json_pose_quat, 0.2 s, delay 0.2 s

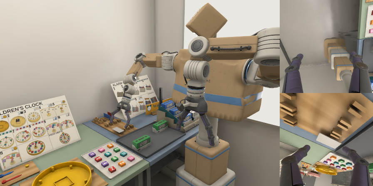R 304 -461 69, 48 9 -87, -48 86 -17, 90, tips 0 -54 146, 0 53 146. L 367 180 272, 0 0 -100, 0 -100 0, 126, tips 0 75 146, 0 -74 147. Base. Camera 926 601 636, -58 -76 -29, -79 61 -3
{"right": {"position": [0.304, -0.461, 0.069], "rotation": [0.251, -0.261, 0.932, -0.022], "gripper": 0.090, "thumb": [0.000, -0.054, 0.146], "index": [0.000, 0.053, 0.146]}, "left": {"position": [0.367, 0.180, 0.272], "rotation": [0.000, -1.000, 0.000, 0.001], "gripper": 0.126, "thumb": [0.000, 0.075, 0.146], "index": [0.000, -0.074, 0.147]}, "base": [0.000, 0.000, 0.000]}

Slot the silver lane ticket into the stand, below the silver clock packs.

{"right": {"position": [0.301, -0.458, 0.067], "rotation": [0.351, -0.088, 0.932, 0.016], "index": [0.000, 0.053, 0.147]}, "left": {"position": [0.367, 0.180, 0.273], "rotation": [0.001, -1.000, 0.000, 0.001]}}
